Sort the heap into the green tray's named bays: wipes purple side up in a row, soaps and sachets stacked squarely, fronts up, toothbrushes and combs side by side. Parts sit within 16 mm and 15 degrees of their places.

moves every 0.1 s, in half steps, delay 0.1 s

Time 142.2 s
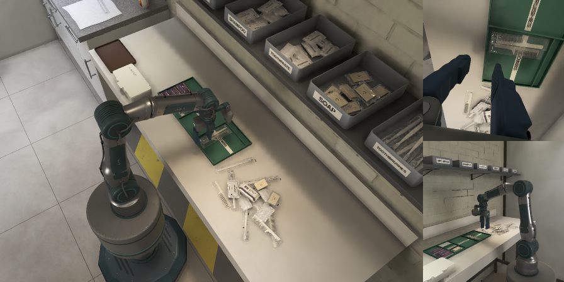C556 R499838481500600501591499542045e417748440

R512492369498506499500
R512492370496506498500
R511492370496506498500
R511494370496506500500
R510492375496506500500
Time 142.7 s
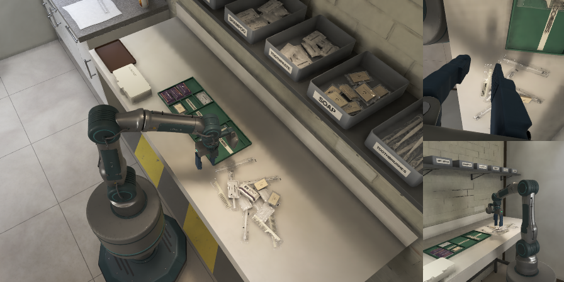C556 R502837447500600501593499537045e411748435

R509492394
R507494419498504499500
R504496455
hold
hold
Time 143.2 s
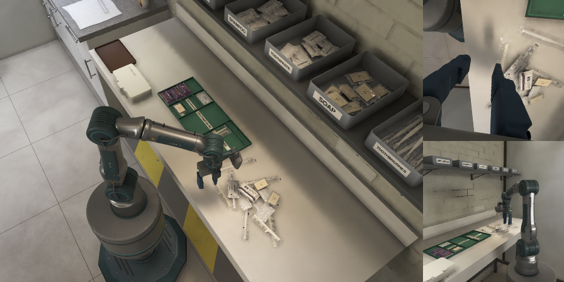C556 R504836427500600501594500534045e412748434

hold
R498498499
hold
R497498501
R497498503
hold
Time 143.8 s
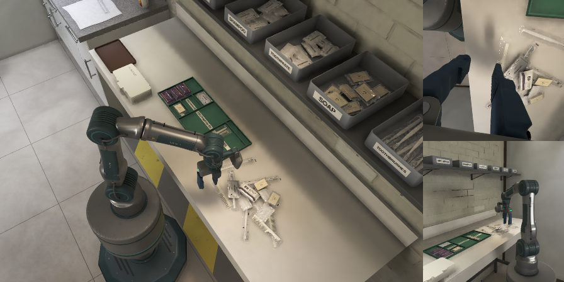C556 R504836427500600500594500534045e412748434

hold
hold
R512524513501494496497
R527554525503488492500
R539576534504486491500
R538578533502486490500
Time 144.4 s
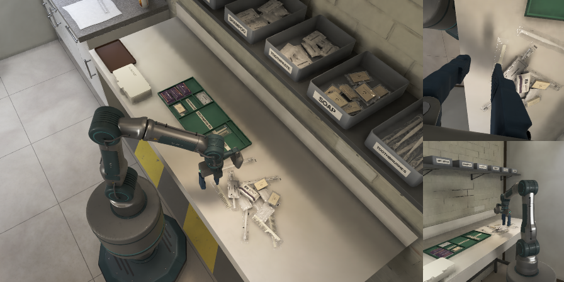C556 R507841429502600501593498538042e415748434

R526568525501490492500
R514556513503494495500
R505546504
R500542500
R499526502
